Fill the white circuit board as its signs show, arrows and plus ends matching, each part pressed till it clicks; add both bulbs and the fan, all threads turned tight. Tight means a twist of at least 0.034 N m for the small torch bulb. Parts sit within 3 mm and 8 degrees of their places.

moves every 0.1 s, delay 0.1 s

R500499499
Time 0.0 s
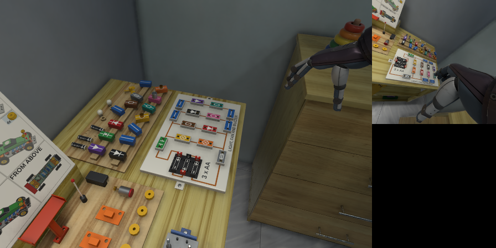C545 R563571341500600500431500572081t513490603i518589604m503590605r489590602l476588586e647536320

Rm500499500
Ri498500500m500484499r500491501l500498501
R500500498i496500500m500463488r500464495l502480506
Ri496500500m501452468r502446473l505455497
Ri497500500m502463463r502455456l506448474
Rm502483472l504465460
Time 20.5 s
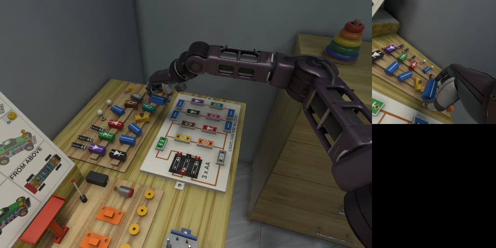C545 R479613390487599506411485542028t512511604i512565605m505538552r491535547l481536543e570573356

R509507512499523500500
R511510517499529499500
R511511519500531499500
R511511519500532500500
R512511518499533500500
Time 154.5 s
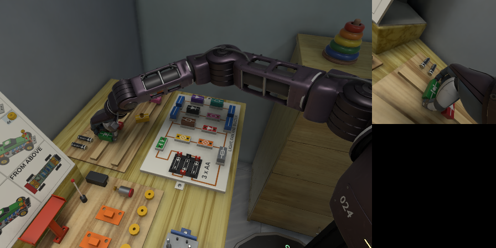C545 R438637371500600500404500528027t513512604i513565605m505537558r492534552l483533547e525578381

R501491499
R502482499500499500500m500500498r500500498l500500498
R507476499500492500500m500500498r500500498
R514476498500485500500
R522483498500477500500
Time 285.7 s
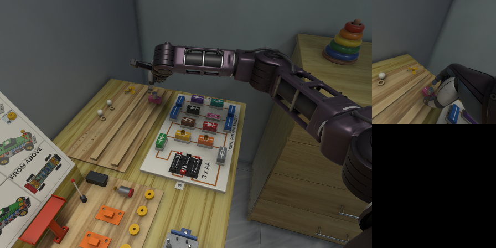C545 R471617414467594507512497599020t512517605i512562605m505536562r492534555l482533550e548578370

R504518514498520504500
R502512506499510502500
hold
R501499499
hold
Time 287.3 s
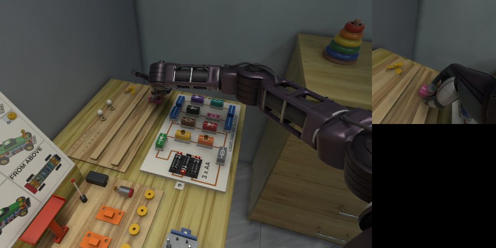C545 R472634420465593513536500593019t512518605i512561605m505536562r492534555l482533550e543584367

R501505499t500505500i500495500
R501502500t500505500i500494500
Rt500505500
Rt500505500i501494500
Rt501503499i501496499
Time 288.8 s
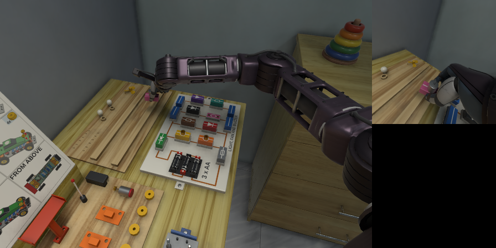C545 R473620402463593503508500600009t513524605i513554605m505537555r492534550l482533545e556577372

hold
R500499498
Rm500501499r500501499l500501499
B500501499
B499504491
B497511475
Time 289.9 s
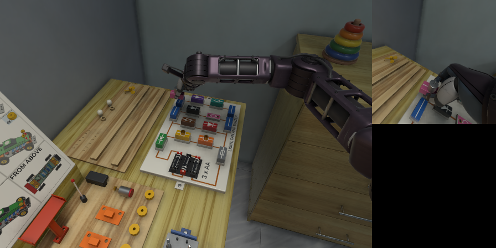C545 R502619406464593509525500597009t513524604i513554605m506538553r491535547l482535543e582577361

B494528440
B496521455
B497514470
hold
hold
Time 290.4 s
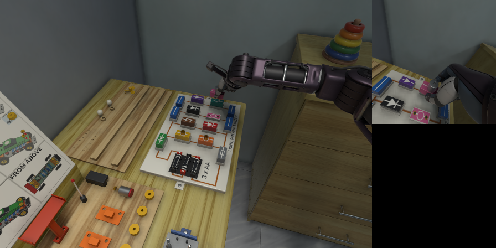C545 R530619406466593515541500591009t513524604i513554605m506538553r491535547l482535543e598577351

hold
hold
hold
hold
hold
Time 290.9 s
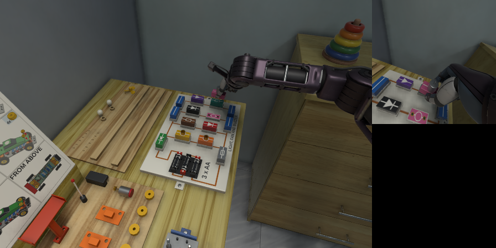C545 R530619406466593515541501591009t513524604i513554605m506538553r491535547l482535543e598577351

R499501497500499500500
R495508487501496499500
R492516478501492498500
R492523479501491498500
R495525485501493499500
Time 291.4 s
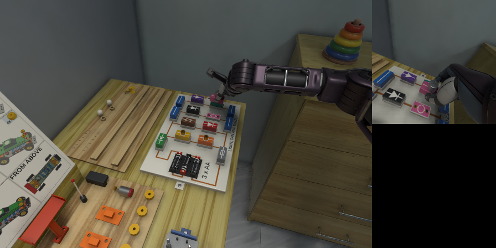C545 R527624401466593513534499594009t513524604i513554605m506538553r491535547l482535543e599578351

R497517492500496500500
R499506496500498500500
hold
hold
R500501500
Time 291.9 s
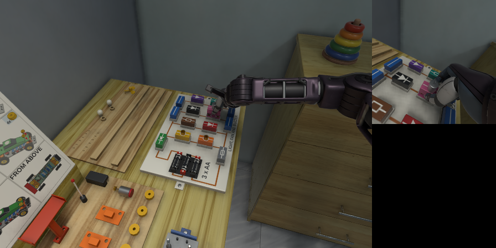C545 R526630398466593512529498596009t513524604i513554605m506538553r491535547l482535543e599579351

R500504500
R500505499
R500504499
R500504499
R500504499
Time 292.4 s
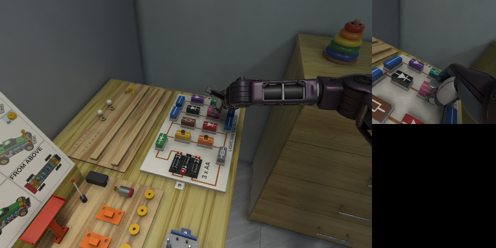C545 R526632398466593512529498596009t513524604i513554605m506538553r491535547l482535543e599580351

R500504499
R500504499
hold
hold
hold
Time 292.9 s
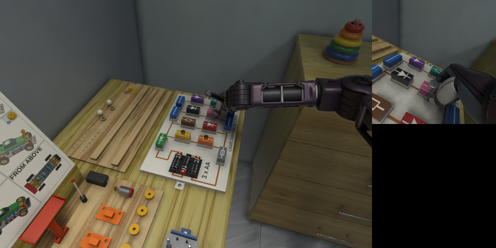C545 R526634398466593512529498596011t513523604i513555606m506538553r491535547l482535543e599581350

Rt501506499i501494499
Rt499500500i500499500
Rt500498500i500502500
Rt500496500i500504500
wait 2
Ri500502500m500499504r500500501l500498502
Rm500500505r500499505l500498505
R500496499t499500500i499501500m500500505r500500504l500499503
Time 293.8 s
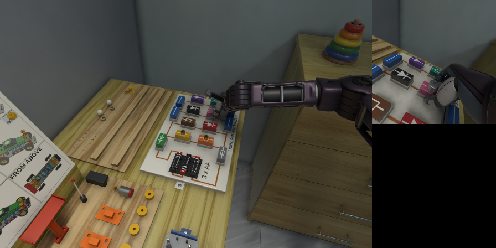C545 R526634398466593512529498596016t513520604i513559606m506537555r491535548l482534544e599581350

R500490498m500500505r500499503l500500502
R500487498m500499504r500500502l501500501
R500488499
R500492500501494499500t500501500i500498500m500500502r500500504l501500503
R500496500501482498500r500499503
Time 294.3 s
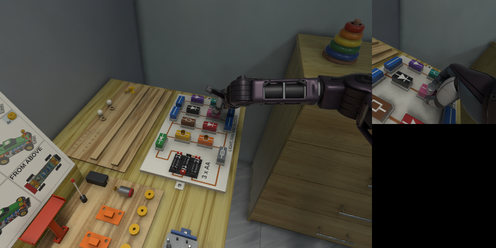C545 R526630398466593512528498596016t513520604i512560606m506536561r491534553l482533547e600579350

R500499500501473497500r500500502
R500499500501470496500r500500501l500500501
R499499501501470496500
R499499501501470496500
R499500500501469497500
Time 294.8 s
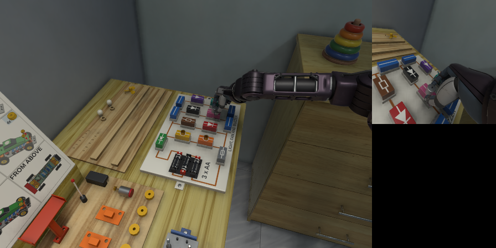C545 R526629398470595498481496598014t513520604i513558606m506537562r491534556l482533550e606577349

R499500500501469497500
R499500500501470496500
R498499500501470496500
R498499500501469496500
R498500500501469496500
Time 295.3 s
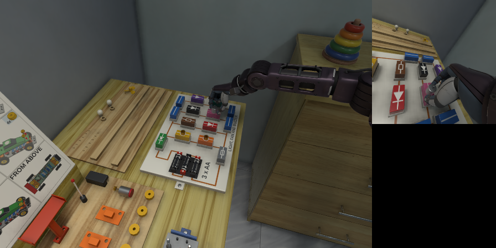C545 R526630398481597485433498575014t513520604i513558606m506537562r491534556l482533550e604577350

R498500499501475497500
R499500498501487499500
R500502498
R502505498
R502508498
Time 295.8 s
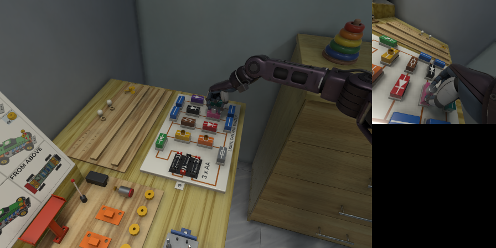C545 R526630399489598482415500553014t513520604i513558606m506537562r491534556l482533550e600579350

R502511497
R503514497i500499499
R503518497
R503520497i500497499
Rt500504500i501489498r500500499
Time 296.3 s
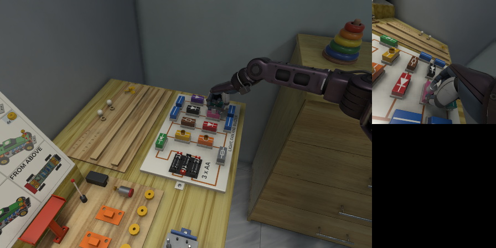C545 R527631398487598483416498554013t513524603i513562605m506537562r491534556l482533550e601579350

Rt502518495i503475493m500500498r500500497l500500498
Rt504531486i506461483m500500497
Rt504536480i507459477l501500498
R501515497t503529484i506465481
R499509498t501513495i503479493m500500501r500500501l501500501e495498502
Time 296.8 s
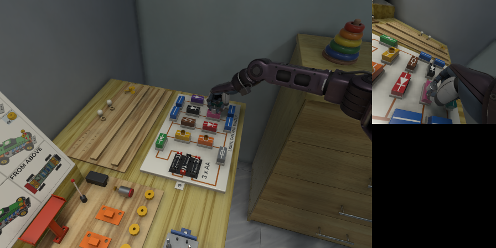C545 R527631398486598484416497554004t514531602i513557604m506537559r491534553l482533548e601580350

R497505499t499494501i500498500m500500503r500500502
R497502500t499487502i499505501
R497496499t498486502i498507501r500500502l500500501
R498488499t498486502i498508501r500500501l500500501
R502476502501504499500t499492501i499505501
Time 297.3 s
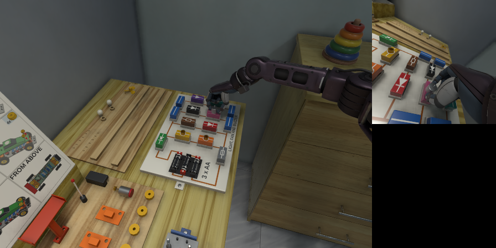C545 R526630399489598482415500553018t513519604i513560605m506537562r492534555l482533549e600578351

R508465508502510497500t500499500i500501500
R513464513502514496500t501503500i501499500
R515473517502516496500
R513485514502513497500t500502500i500499500
R506494507
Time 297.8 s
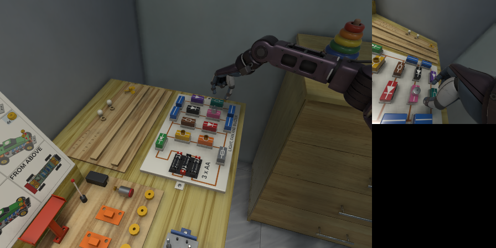C545 R531616405490599487428502569021t513517605i513562605m506537562r492534555l482533550e603574350

hold
hold
R500499499
B500498503
B499494510
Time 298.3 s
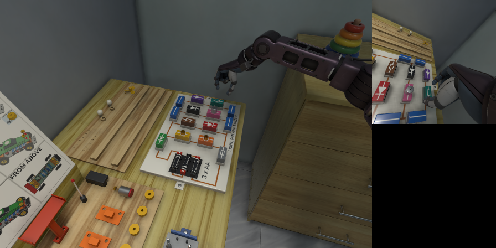C545 R532615406491599488430502571020t512517605i512562605m506537562r492534555l482533550e602574351

B498487520
B497480532
B497473542
B496467552
B496462560
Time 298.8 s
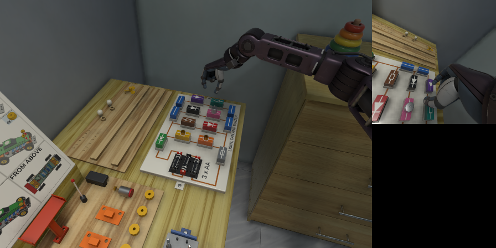C545 R517615408492599487421502562020t512517605i512562605m506537562r492534555l482533550e593574361

B496457568
B496453573
B495451577
B495449581
B496448583
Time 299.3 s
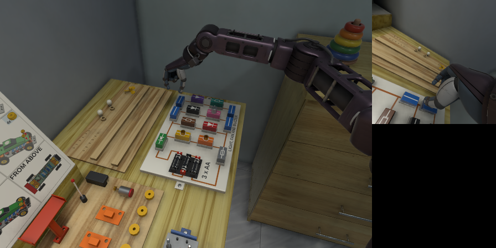C545 R484615405496599485408502539020t512517605i512562605m506537562r492534555l482533550e570574381

B496447583
B496449580
B496451577
B496455572
B496459566
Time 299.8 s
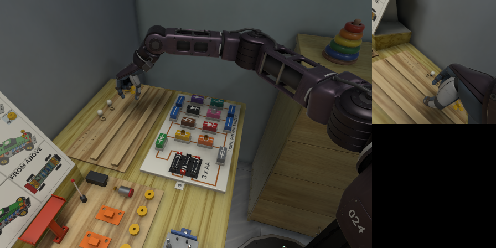C545 R450615392501599485401502511020t512517605i512562605m506537562r492534555l482533550e540574393

B496464558
B496468550
B496474541
B497481529
B499489518
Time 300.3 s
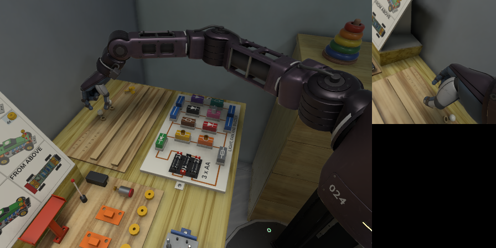C545 R432615380503599485400502494020t512517605i512562605m506537562r492534555l482533550e521573397

B500495508
hold
hold
hold
hold
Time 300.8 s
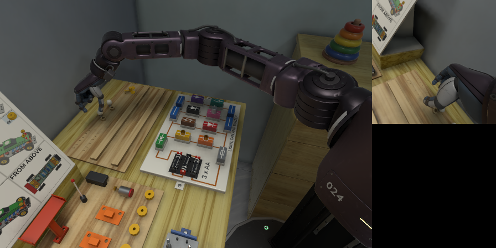C545 R431615379503599485400502492020t512517605i512562605m506537562r492534555l482533550e519574397

hold
hold
R499504508502506500500
R496509518504513500500t501511498i501489498m500500499r500500499l500500499
R494514528506520500500t500503500i500497500m499500500r500499500l500500501
R492518532507524500500t501516496i502484496m500500499r500500499l500500499
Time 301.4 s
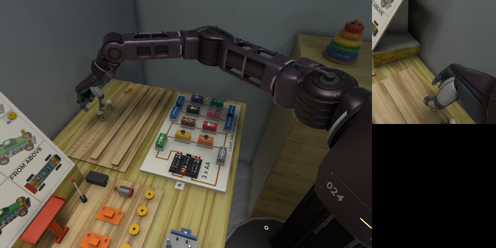C545 R430617384502599488400502504013t513521604i513557605m506537562r492534555l482533549e519574397

R492520534507525500500t500497501i500503501m500500501r500500501l500500501
R492521532507524500500
R495521522506519500500
R497519511504512500500
R499511504
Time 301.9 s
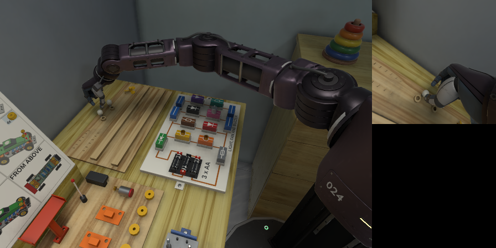C545 R426628399500600499409501542014t513521605i513558605m505537562r492534556l482533550e515578393

R501504501501502500500
hold
R501499499
R501500499
R501504499
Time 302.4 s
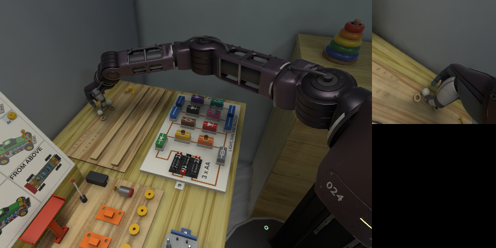C545 R426630400500600500411500545015t513520605i513558605m505537562r492534556l482533550e514578392

R501508500
R501510499
R500510499500499500500t500506500i500495500
R501508499
R501506499t500506500i500495500
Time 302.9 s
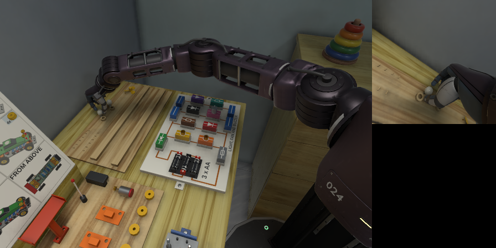C545 R426635400500600500410500544012t513522605i513556606m505537562r492534556l482533550e514580392

Rt500505500i500495500
Rt500501500i500498500
Rt500505498i500495498m500500499r500500499l500500499
Rt500509497i501491497m500500497r500500497l501500498
Rt501512496i502488496
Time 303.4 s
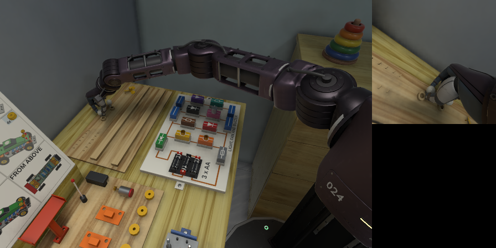C545 R426636400500600500410500544007t513526605i513553605m506537562r492534556l482533550e514580391

Rm500500497l501500498
R501496499m500500497r500500498l501500498
R501490499r500500498
R501481499m500500497r500500498l500500498
R501472497500501500500
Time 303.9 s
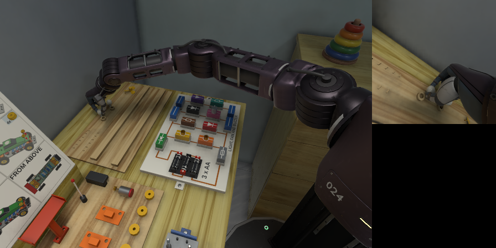C545 R426634400500600500410500544006t513527604i513552605m506537558r492534552l483533547e514579392

R501465490500504500500m500500497r500500498l500500498
R502462480500507500500
R502466475500507500500
R502475478500506500500m500501498r500501498l500501498
R502485486500504500500
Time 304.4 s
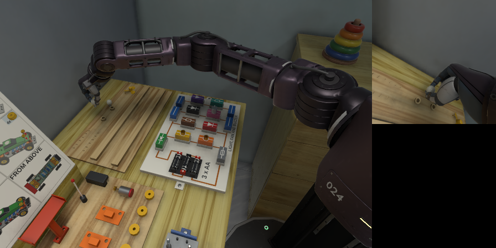C545 R426617393500600500414500552006t513527604i513552605m506537554r492533550l482533545e513575392

hold
R501498498
Rr500501499l500501499
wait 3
R501500499r499501499
hold
hold
